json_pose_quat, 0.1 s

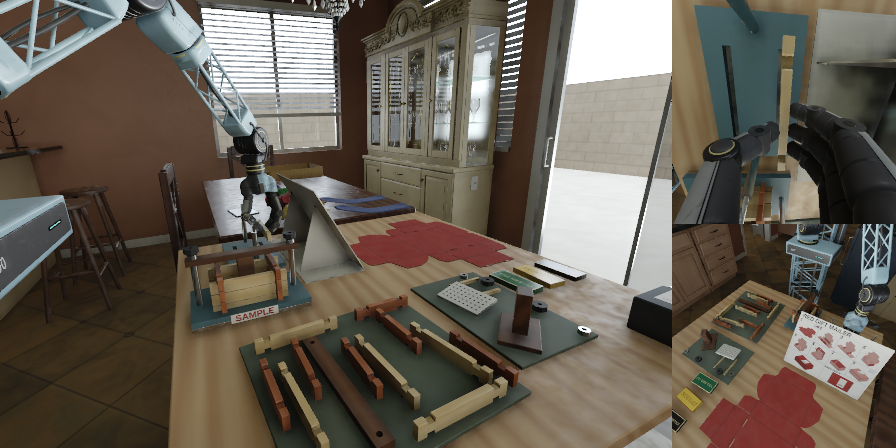R 607 515 118, 5 -1 -100, 100 0 5, 8, tips 0 -17 176, 30 14 178, 0 14 178, -30 14 178. Base. Camera 411 -573 439, 37 88 -29, 92 -40 -4
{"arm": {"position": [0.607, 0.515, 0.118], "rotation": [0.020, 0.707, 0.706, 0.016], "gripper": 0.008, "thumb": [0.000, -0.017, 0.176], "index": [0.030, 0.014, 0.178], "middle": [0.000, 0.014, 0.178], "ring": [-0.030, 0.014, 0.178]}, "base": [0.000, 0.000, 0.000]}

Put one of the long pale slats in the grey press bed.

{"arm": {"position": [0.607, 0.514, 0.081], "rotation": [0.019, 0.707, 0.707, 0.020], "gripper": 0.000, "thumb": [0.000, -0.010, 0.173], "index": [0.030, 0.009, 0.176], "middle": [0.000, 0.011, 0.177], "ring": [-0.030, 0.010, 0.176]}}
